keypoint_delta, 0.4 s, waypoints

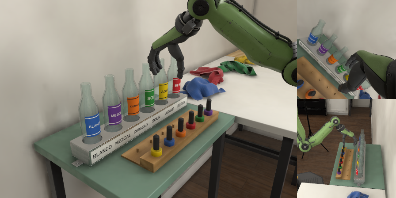R 52 211 710, 10 98 17, -85 0 53, 64, tips 15 7 124, 21 86 125, 3 87 125, -13 86 122. Base. Camera 1237, 0 38 92, 100 1 0

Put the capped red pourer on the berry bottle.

R580574511464505439492505485t500500500i500500500m500500500 B500500500
